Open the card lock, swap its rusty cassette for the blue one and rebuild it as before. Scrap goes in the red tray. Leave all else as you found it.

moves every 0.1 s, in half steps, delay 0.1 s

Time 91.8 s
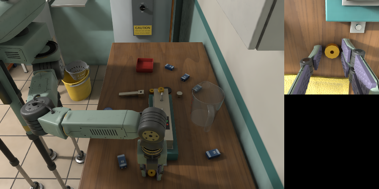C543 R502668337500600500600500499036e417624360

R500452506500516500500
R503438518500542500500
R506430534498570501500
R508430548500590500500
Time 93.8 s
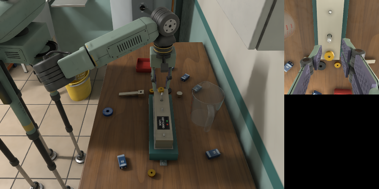C543 R513631407500600500400500508036e431596378

R508548548502576499500e513512502
R503550524502540499500e503512495
R500544506502514499500
R499536498
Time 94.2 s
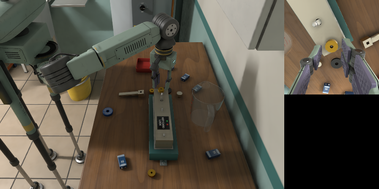C543 R514641416500600500413500550036e434598379

R501522497500500500464
R500508500
hold
R500500500
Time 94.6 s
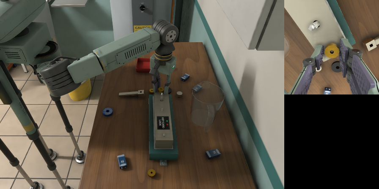C543 R514645415500600500414500550025e434600377

hold
hold
hold
hold
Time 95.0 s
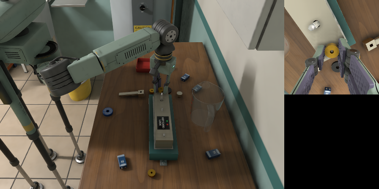C543 R514645415500600500414500550023e434600377

R500500500500482500500
R500500500500458500500
R500500500500426500500
R500500500500404500500
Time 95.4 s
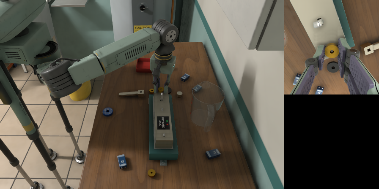C543 R514645415500600500405500532023e434601377

R500500500500394500500
R499500498500394500500
R499500498500392500500
R501500497500392500500
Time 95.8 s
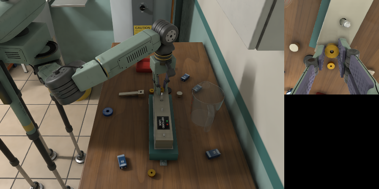C543 R514645416500600500410500457023e437607375

R502500499500392500500
R502500499500392500500e502504499
R502500499500390500500
R502500499500392500500e500498500
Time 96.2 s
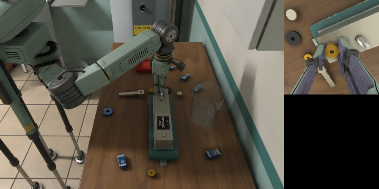C543 R514645415500600500468500405023e438611375

R502500499500392500500e498494501
R502500499499394498500
R502500499500392500500e500502500
R502500499500394500500e499496503
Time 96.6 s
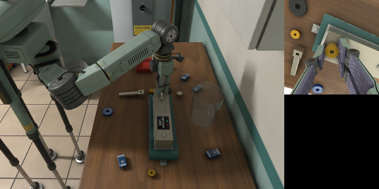C543 R514645415500600500546500411023e438611374

R503500501500392500500
R503500501502390499500e498496501
R503500501502390499500
R503500501500392500500e504508499
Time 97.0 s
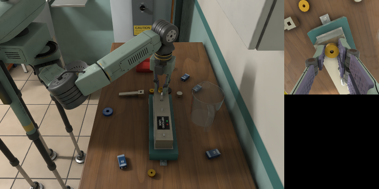C543 R514644415500600500595500470023e438611375

R503500501500392500500e498494501
R503500501500392500500
R503500501500390500500e500502500
R501500502502390499500e496492501
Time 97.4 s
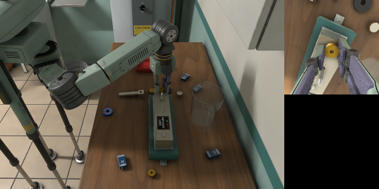C543 R514644415500600500588500548023e439611375

R501500502502392499500
R501500502500392500500e504508499
R501500502500390500500e498496501
R501500502500396500500
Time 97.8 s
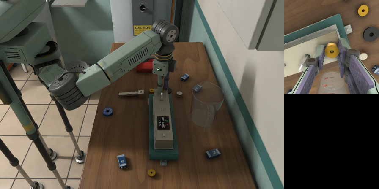C543 R514644415500600500527500596023e439611375

R501500502500414500500
R500500500500434500500
R500500500500464500500
hold
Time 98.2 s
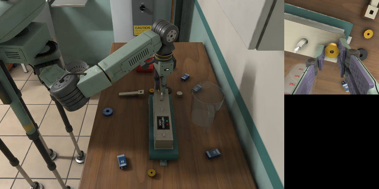C543 R514644415500600500471500596023e439613374

R500500500500498500500
hold
hold
R500500500500514500510
R500500500500532500500
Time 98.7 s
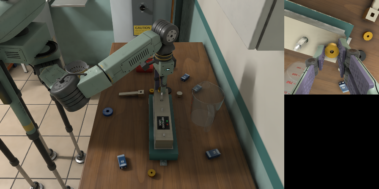C543 R514644415500600500469500595023e440613374

R498500501500566500500
R498500501500596500500e487472504
R500500500500610500500
R500498500500612500500
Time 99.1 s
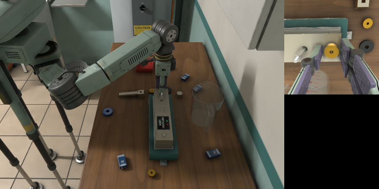C543 R514645415500600500514500599033e438610375

R500500500502612499500
R500500500502614499500
R500500500500614500500
R500500500500614500500e497488503
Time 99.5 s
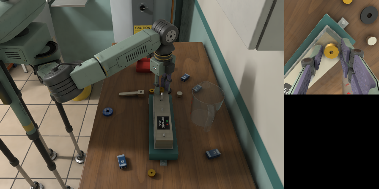C543 R514644415500600500582500557033e435604376

R500498500500612500500
R500500500500614500500e502504499
R500500500500616500500
R500502500500614500500e502502499
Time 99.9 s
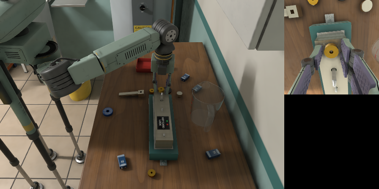C543 R514644415500600500597500478033e435601377

R500500500500612500500e501502497
R501500502500614500500e501506497
R500500500500612500500e500502500
R500500500500614500500e496496501
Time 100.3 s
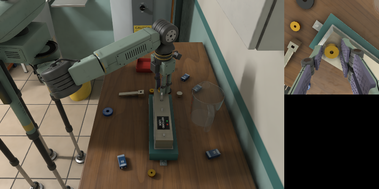C543 R514644415500600500549500413033e435602377

R500500500500614500500e500500500
R500500500500614500500e500500500
R502500499500614500500e501506497
R500500500500614500500
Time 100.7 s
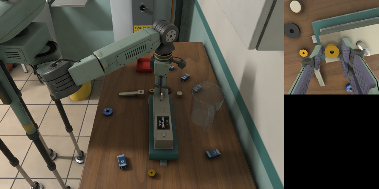C543 R514644415500600500468500405033e435602377

R500500500500612500500e500500500
R500498500500612500500e500500500
R500500500500612500500e503508497
R500500500500608500500
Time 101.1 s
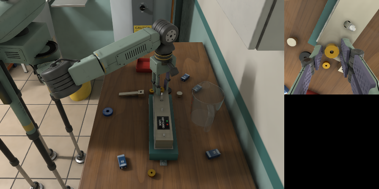C543 R514644415500600500408500461033e435601377

R500500500500594500500e497492503
R500500500500570500488e503510497
R500500500500532500500
R500502500500492500500
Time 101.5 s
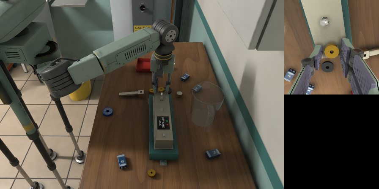C543 R514644415500600500404500527032e435602377

R500500500500444500500e509520495
R500500500500406500500
R500500500500390500500
R500500500500388500496
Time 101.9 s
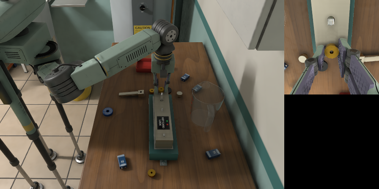C543 R514644415500600500400500493024e436606376

R500500500500388500500
R502500499500388500500e504508499
R502500499500386500500
R502500499500386500500
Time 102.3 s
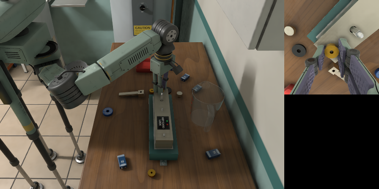C543 R514644415500600500437500422023e438610375

R500500500500384500500e498498501
R500500500500386500500
R500500500500386500500e497500499
R502500499502386499500e496492499
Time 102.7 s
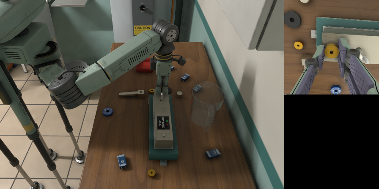C543 R514644415500600500515500401023e439611375

R502500499502388499500
R501500502500386500500e500500500
R501500502500388500500e498496501
R500500500500388500500
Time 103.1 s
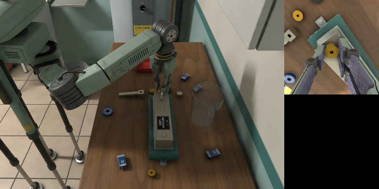C543 R514644415500600500584500446023e439611375

R500500500500386500500e498498501
R500500500500388500500
R501500502500386500500e500502500
R501500502500386500500e496492501
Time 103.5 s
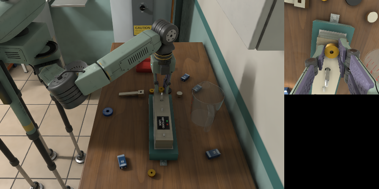C543 R514644415500600500597500525023e439611375

R500500500500388500500
R500500500500388500500e500500500
R500500500500386500500e497498499
R500500500500390500500
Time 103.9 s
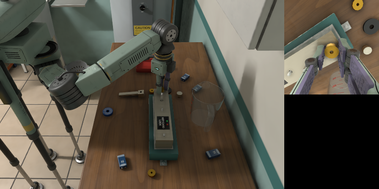C543 R514644415500600500545500589023e438611375

R500500500500402500500
R500500500500420500500
R500500500500452500500
hold
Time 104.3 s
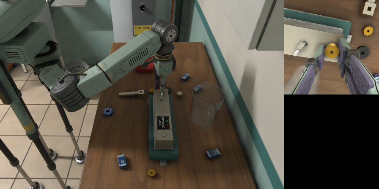C543 R514644415500600500476500597023e440614374

R500500500500498500500
hold
R500500500500502500510
R500500500500514500500
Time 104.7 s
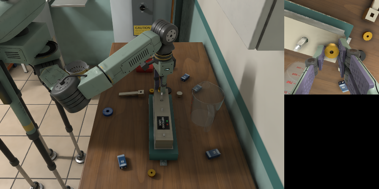C543 R514644415500600500469500595023e440614374

R500500500500532500500
R500500500500566500500
R500500500500596500500e489472504
R500498500500610500500
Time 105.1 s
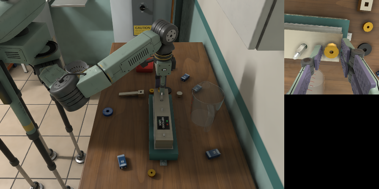C543 R514644415500600500503500600034e439613374

R500498500500612500500
R500500500502614499500
R500500500502614499500
R500500500500614500500
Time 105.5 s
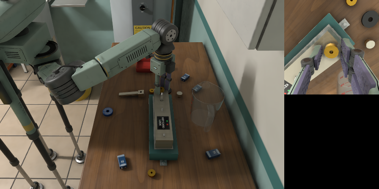C543 R514644415500600500576500566034e437606375

R500500500500614500500
R500500500502612499500e497490503
R500498500502614499500e498498501
R500500500500614500500e504506499
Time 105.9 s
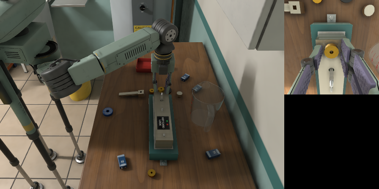C543 R514644415500600500599500487034e435602377

R500500500500612500500
R501502502500614500500e500500500
R500500500500612500500e503500501
R500500500500614500500e504508499
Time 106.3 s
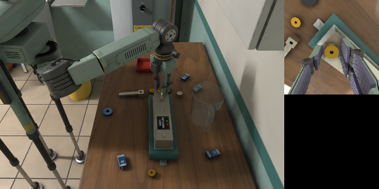C543 R514644415500600500558500418034e434601377

R500500500500612500500
R500500500500612500500e500500500
R500498500500614500500e499502498
R502500499500612500500e501506497
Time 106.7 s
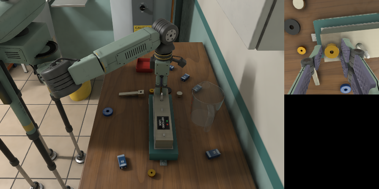C543 R514644415500600500478500403034e435601377

R500502500500614500500e500500500
R500500500500614500500e498496501
R500500500500614500500e500500500
R500500500500610500500e500500500
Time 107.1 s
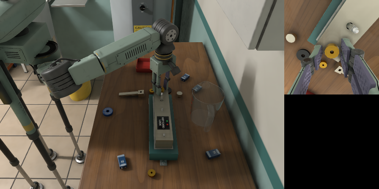C543 R514644415500600500413500451034e435601377

R500500500500610500500e501506497
R500500500500592500500
R500500500500570500487
hold
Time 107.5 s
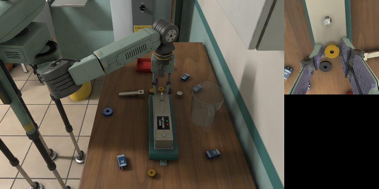C543 R514644415500600500402500521034e435602377

R500500500500494500500
R500500500500444500500
R500500500500406500500
R501500502500390500500e515540489
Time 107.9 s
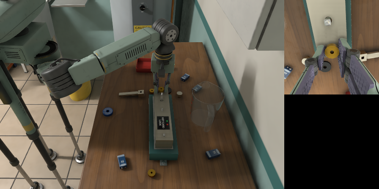C543 R514644415500600500400500503024e435601377

R500500500500388500496
R500500500500388500500
R500500500500388500500
R500500500500386500500
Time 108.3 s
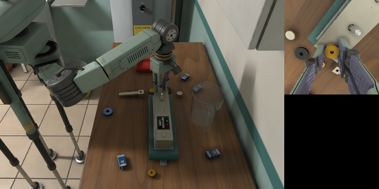C543 R514644415500600500429500429023e438609375

R500500500500384500500e500502500
R500500500500386500500
R500500500500386500500e498496501
R500500500500388500500e498494501
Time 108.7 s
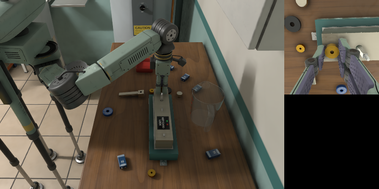C543 R514644415500600500506500400023e439611375

R500500500500388500500
R502500499500384500500e498496501
R502500499500384500500
R502500499500388500500e502504499
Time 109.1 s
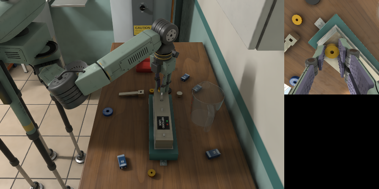C543 R514644415500600500578500437023e438611375

R502500499500388500500e496496499
R502500499500388500500
R502500499500384500500e498498501
R502500499500384500500e496494501
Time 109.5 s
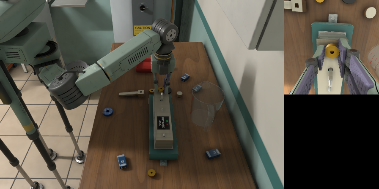C543 R514644415500600500599500516023e439611375

R502500499500388500500
R503500501500388500500e498496501
R503500501500386500500
R503500501502388499500e506512498
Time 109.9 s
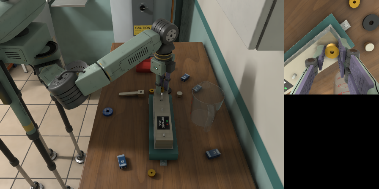C543 R514644415500600500554500584023e438611375

R503500501502392499500e499504498
R503500501500402500500e496490501
R503500501499418498500
R501500502500454500500
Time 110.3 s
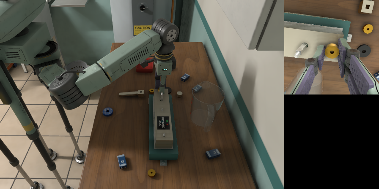C543 R514644415499600500482500598023e439611375

R501500502500482500500
hold
hold
R501500502502516499510
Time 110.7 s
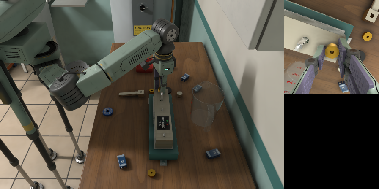C543 R514644415500600500468500595023e439612375

R501500502502534499500
R501500502500566500500
R500500500500596500500
R500500500500612500500e485466507
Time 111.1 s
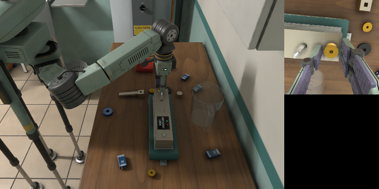C543 R514644416500600500502500600034e439610375

R500500500500616500500
R500500500500616500500
R499500498500612500500
R499500498500612500500e497490503
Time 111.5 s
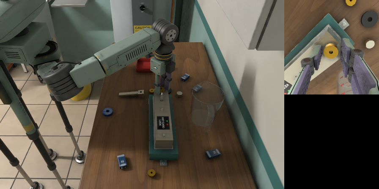C543 R514644416500600500576500565033e436604376

R500498500500612500500
R501500502500610500500e498498501
R500500500500612500500e500502500
R500500500500614500500e501508497
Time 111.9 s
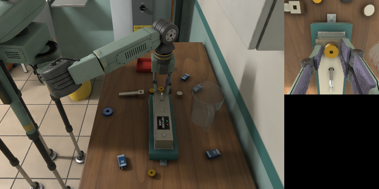C543 R514644415500600500599500488033e435601377

R500500500500614500500e499502498
R501500502500614500500e498494501
R500500500500612500500e500500500
R500500500500614500500e500500500
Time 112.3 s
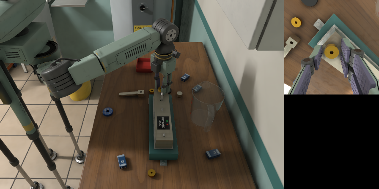C543 R514644415500600500557500418033e435601377

R500500500500612500500e501506497
R500500500500612500500
R500502500500614500500e500502500
R500500500500614500500e498498501
